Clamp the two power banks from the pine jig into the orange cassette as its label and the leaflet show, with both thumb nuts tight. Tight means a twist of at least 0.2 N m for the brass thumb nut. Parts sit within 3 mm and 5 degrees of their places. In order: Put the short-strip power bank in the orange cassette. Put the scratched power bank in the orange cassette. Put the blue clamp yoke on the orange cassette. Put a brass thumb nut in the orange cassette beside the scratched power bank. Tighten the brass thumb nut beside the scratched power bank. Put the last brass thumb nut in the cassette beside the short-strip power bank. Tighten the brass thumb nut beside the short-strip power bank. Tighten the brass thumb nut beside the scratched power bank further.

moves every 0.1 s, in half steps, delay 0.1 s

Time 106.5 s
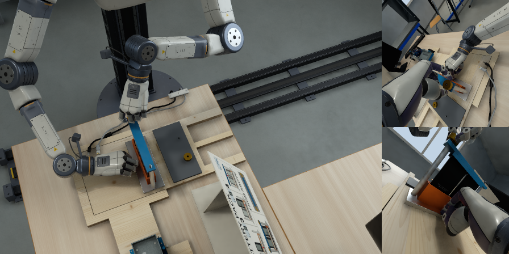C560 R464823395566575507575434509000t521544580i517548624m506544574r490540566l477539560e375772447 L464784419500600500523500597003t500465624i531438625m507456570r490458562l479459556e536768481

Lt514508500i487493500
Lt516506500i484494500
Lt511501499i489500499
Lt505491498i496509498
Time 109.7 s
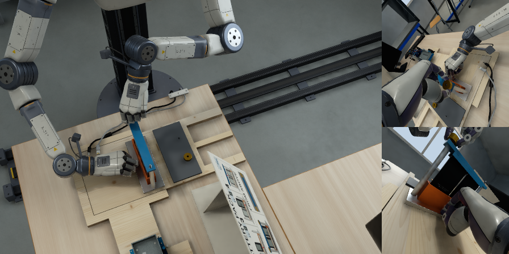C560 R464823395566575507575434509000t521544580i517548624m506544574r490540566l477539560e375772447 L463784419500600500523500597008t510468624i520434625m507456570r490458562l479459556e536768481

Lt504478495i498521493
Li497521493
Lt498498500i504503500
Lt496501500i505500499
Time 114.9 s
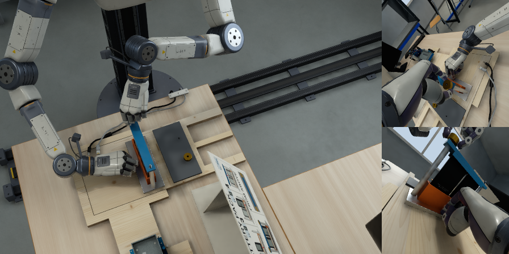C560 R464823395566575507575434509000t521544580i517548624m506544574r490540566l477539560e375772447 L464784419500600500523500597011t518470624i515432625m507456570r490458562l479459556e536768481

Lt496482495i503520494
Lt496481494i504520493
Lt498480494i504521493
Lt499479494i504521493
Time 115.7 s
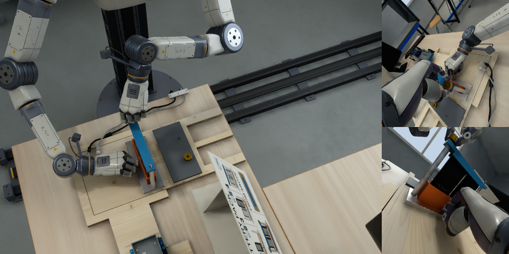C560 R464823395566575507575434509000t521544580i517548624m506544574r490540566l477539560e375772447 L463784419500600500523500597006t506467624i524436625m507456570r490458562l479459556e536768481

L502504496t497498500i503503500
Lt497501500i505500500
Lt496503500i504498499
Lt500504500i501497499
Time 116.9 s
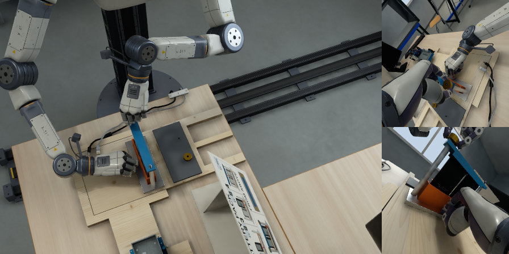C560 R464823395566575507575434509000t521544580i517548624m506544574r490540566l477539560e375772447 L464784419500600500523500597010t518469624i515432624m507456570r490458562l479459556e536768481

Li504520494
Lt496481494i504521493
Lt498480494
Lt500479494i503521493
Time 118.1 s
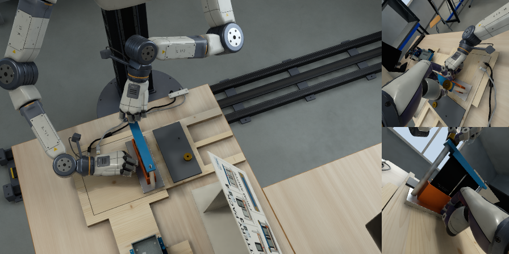C560 R464823395566575507575434509000t521544580i517548624m506544574r490540566l477539560e375772447 L464784419500600500523500597002t501464624i531439625m507456570r490458562l479459556e536768481

Lt511508500i490492500
Lt516507500i485493500
Lt514503500i487498500
Lt508495499i494506499
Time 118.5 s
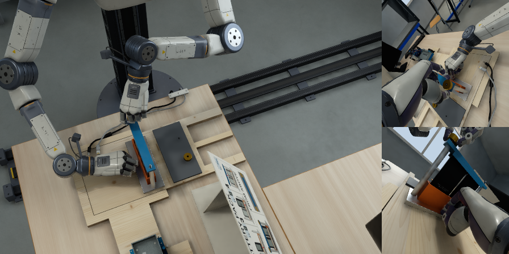C560 R464823395566575507575434509000t521544580i517548624m506544574r490540566l477539560e375772447 L464784419500600500523500597014t510472624i522430625m507456570r490458562l479459556e536768481

Lt503485497i500516497
Lt501480495i503521495
Lt496482495i503521494
hold
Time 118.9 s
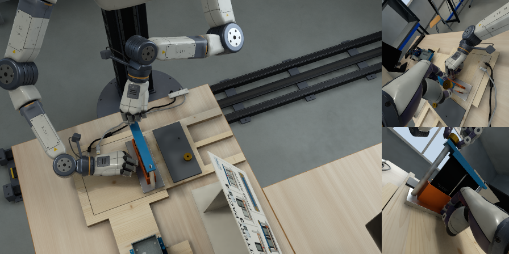C560 R464823395566575507575434509000t521544580i517548624m506544574r490540566l477539560e375772447 L464784419500600500523500597010t518469624i516433625m507456570r490458562l479459556e536768481

Lt496481494i503521493
Li504521493
Lt499479494
Lt501478494i503521492
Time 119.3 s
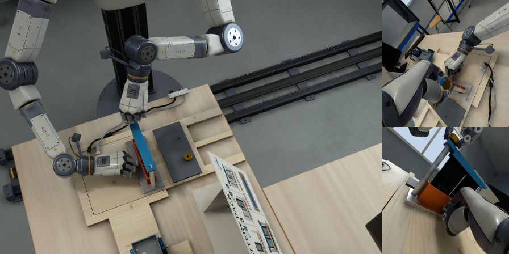C560 R464823395566575507575434509000t521544580i517548624m506544574r490540566l477539560e375772447 L463784419500600500523500597009t512468624i518434625m507456570r490458562l479459556e536768481

Lt502478495i501522493
Lt504478495
Li497521493
Lt498499500i503502499
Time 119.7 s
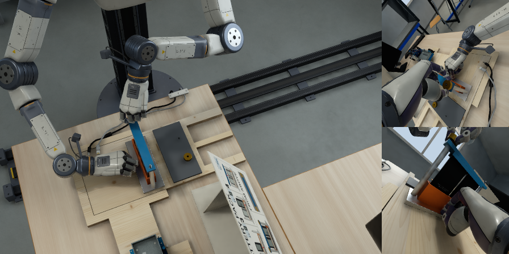C560 R464823395566575507575434509000t521544580i517548624m506544574r490540566l477539560e375772447 L464784419500600500523500597003t504465624i527438625m507456570r490458562l479459556e536768481

Lt496502500i504499499
Li503498500
Lt500505500i499496500
Lt507508500i492493500
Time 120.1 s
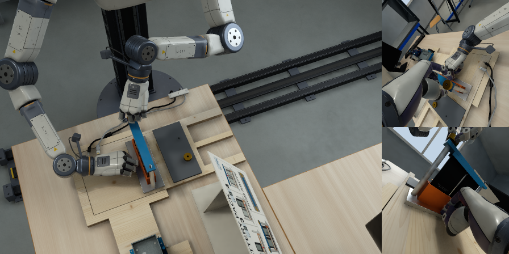C560 R464823395566575507575434509000t521544580i517548624m506544574r490540566l477539560e375772447 L464784419500600500523500597004t500465624i532438625m507456570r490458562l479459556e536768481

Lt514508500i486493500
Lt516506500i486495500
Lt510499500i491502500
Lt505489498i498511498
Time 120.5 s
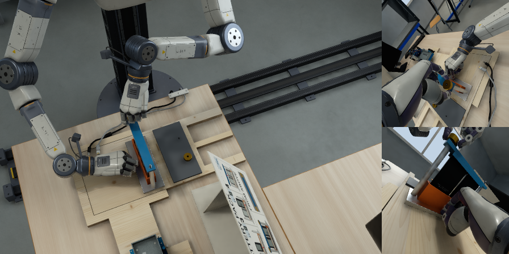C560 R464823395566575507575434509000t521544580i517548624m506544574r490540566l477539560e375772447 L464784419500600500523500597016t515474624i517430625m507456570r490458562l479459556e536768481

Lt502480495i502519495
Lt497481495i503521494
hold
Li504520494
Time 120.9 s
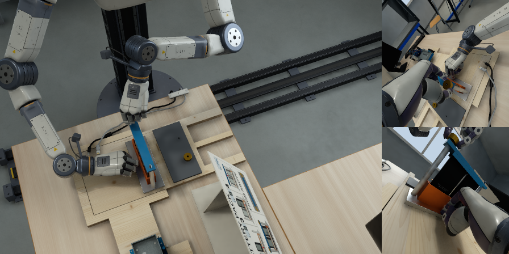C560 R464823395566575507575434509000t521544580i517548624m506544574r490540566l477539560e375772447 L464784419500600500523500597009t517469624i515433625m507456570r490458562l479459556e536768481

Lt498481494i505521493
Lt498480494
L502504496t500479494i502521493
Lt502478495i501521493
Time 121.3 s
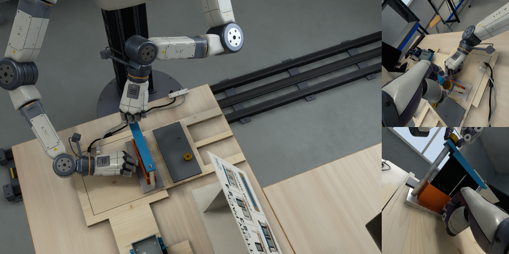C560 R464823395566575507575434509000t521544580i517548624m506544574r490540566l477539560e375772447 L464784419500600500523500597008t510468624i521434625m507456570r490458562l479459556e536768481

Lt504478495i500521493
Lt505478495i498521493
Lt498498500i502503500
Lt497501500i503500500
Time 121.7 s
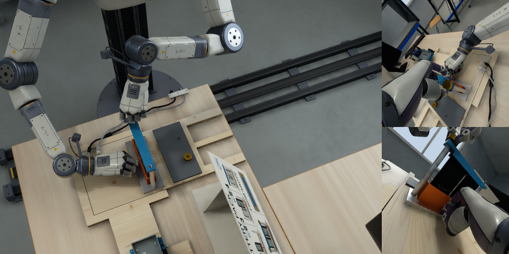C560 R464823395566575507575434509000t521544580i517548624m506544574r490540566l477539560e375772447 L464784419500600500523500597001t503464624i528439625m507456570r490458562l479459556e536768481

Lt496503500i504498500
Lt498504500i501497500
Lt505507500i495494500
Lt513508500i488492500
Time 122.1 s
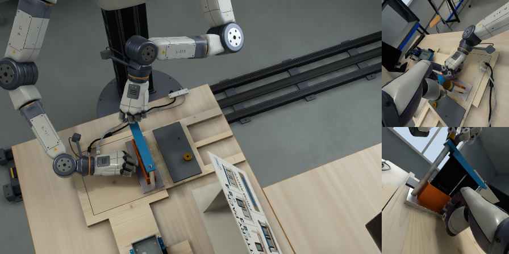C560 R464823395566575507575434509000t521544580i517548624m506544574r490540566l477539560e375772447 L464784419500600500523500597005t499466624i532437625m507456570r490458562l479459556e536768481

Lt517506500i485494500
Lt513502500i489499500
Lt507493499i495508499
Lt502484496i500517496
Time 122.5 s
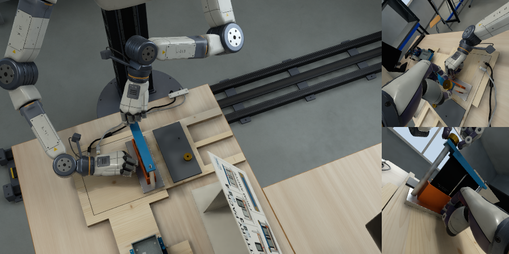C560 R464823395566575507575434509000t521544580i517548624m506544574r490540566l477539560e375772447 L464784419500600500523500597015t516473624i517430625m507456570r490458562l479459556e536768481

Lt500480494i502521494
Lt496482495i503520494
Li504520494
Lt496481494
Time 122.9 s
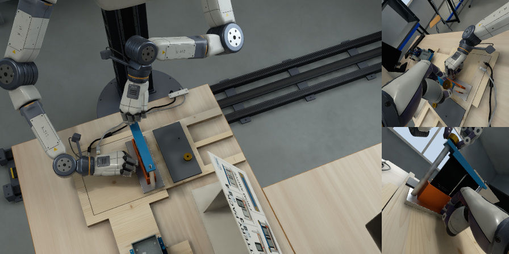C560 R464823395566575507575434509000t521544580i517548624m506544574r490540566l477539560e375772447 L464784419500600500523500597009t517469624i515433625m507456570r490458562l479459556e536768481

Lt498480494i505521493
Lt499479494
Lt500478495i503521493
Lt502478495i500521493
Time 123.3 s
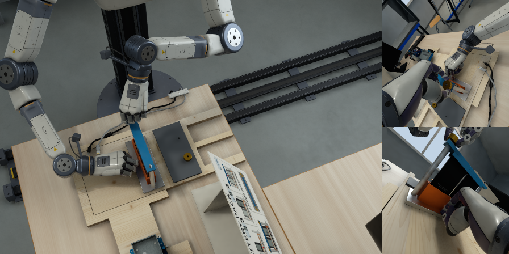C560 R464823395566575507575434509000t521544580i517548624m506544574r490540566l477539560e375772447 L463784419500600500523500597008t510468624i522435625m507456570r490458562l479459556e536768481

Lt504478495i498521493
Li496521493
Lt497499500i503502500
Lt495502500i505500499
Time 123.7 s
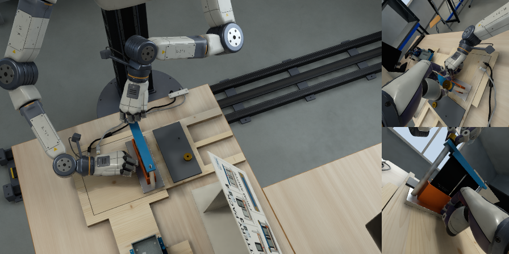C560 R464823395566575507575434509000t521544580i517548624m506544574r490540566l477539560e375772447 L463784419500600500523500597003t503464624i527438625m507456570r490458562l479459556e536768481

Li504498499
Lt502505500i499495500
Lt510508500i492493500
Lt516508500i486493500
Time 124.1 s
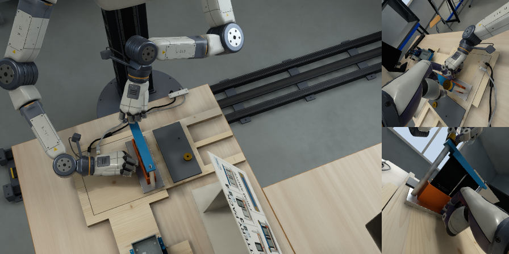C560 R464823395566575507575434509000t521544580i517548624m506544574r490540566l477539560e375772447 L464784419500600500523500597006t500467624i531436625m507456570r490458562l479459556e536768481

Lt515505500i486496500
Lt509497499i492504499
Lt503487497i498514497
Lt501480495i502520495
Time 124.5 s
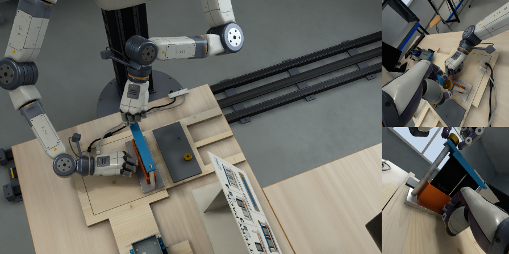C560 R464823395566575507575434509000t521544580i517548624m506544574r490540566l477539560e375772447 L464784419500600500523500597015t517473624i516430625m507456570r490458562l479459556e536768481

Lt496481495i503521495
Li504520494
Lt496481494
Li504521493
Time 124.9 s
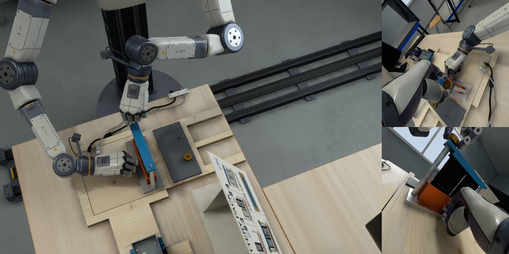C560 R464823395566575507575434509000t521544580i517548624m506544574r490540566l477539560e375772447 L463784419500600500523500597009t514469624i516433625m507456570r490458562l479459556e536768481

Lt500479494i504521493
Lt500478494
Lt502478495i502521493
Lt504478495i499521493
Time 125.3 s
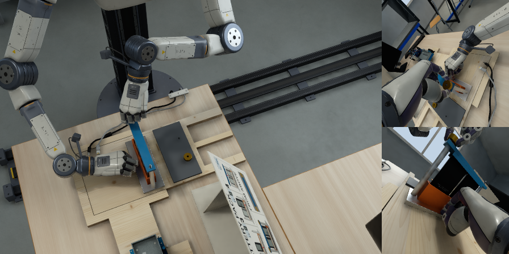C560 R464823395566575507575434509000t521544580i517548624m506544574r490540566l477539560e375772447 L463784419500600500523500597007t508467624i523435625m507456570r490458562l479459556e536768481

Lt506478495i498521493
Lt497498500i503503500
Lt496501500i503500500
Lt496503500i503498500
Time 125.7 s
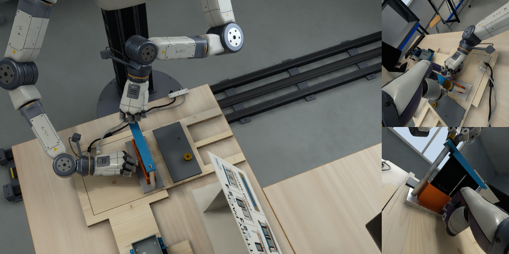C560 R464823395566575507575434509000t521544580i517548624m506544574r490540566l477539560e375772447 L464784419500600500523500597001t502463624i530439625m507456570r490458562l479459556e536768481

Lt499504500i500496500
Lt506507500i494493500
Lt513508500i487492500
Lt517507500i485495500
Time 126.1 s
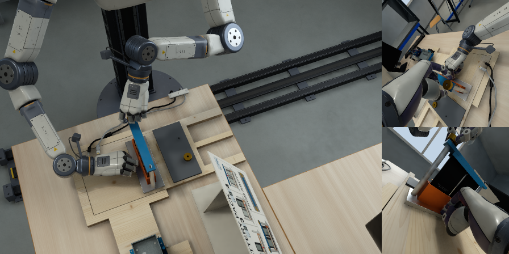C560 R464823395566575507575434509000t521544580i517548624m506544574r490540566l477539560e375772447 L464784419500600500523500597008t501468624i530435625m507456570r490458562l479459556e536768481

Lt512501499i490500499
Lt506491498i496510498
Lt502482496i502518496
Lt501480495i503521495
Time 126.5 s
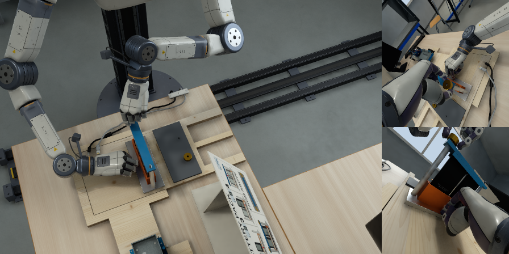C560 R464823395566575507575434509000t521544580i517548624m506544574r490540566l477539560e375772447 L464784419500600500523500597012t517471623i515432625m507456570r490458562l479459556e536768481

Lt496482495i503520494
Li503520493
Lt496481494i504521493
Lt498480494i505521493
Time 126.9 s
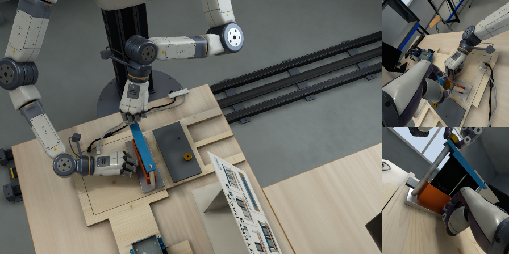C560 R464823395566575507575434509000t521544580i517548624m506544574r490540566l477539560e375772447 L463784419500600500523500597009t515469624i515433625m507456570r490458562l479459556e536768481

Lt499479494
Lt501478495i502521493
Lt503478495i500521493
Lt505478495i499521493
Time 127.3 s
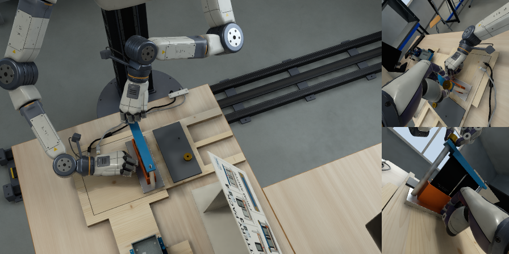C560 R464823395566575507575434509000t521544580i517548624m506544574r490540566l477539560e375772447 L463784419500600500523500597006t507467624i523435625m507456570r490458562l479459556e536768481

Li497521493
Lt497500500i503501500
Lt496503500i504498500
Lt497504501i502496500
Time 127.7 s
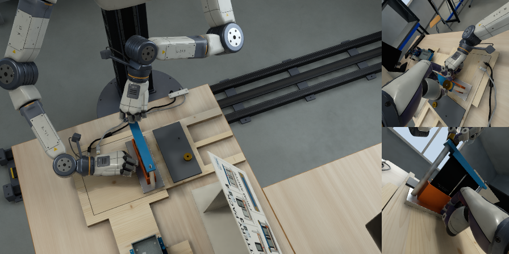C560 R464823395566575507575434509000t521544580i517548624m506544574r490540566l477539560e375772447 L464784419500600500523500597001t501464624i530439625m507456570r490458562l479459556e536768481

Lt503507501i497494500
Lt511508500i489492500
Lt516507500i485494500
Lt514503499i487498499
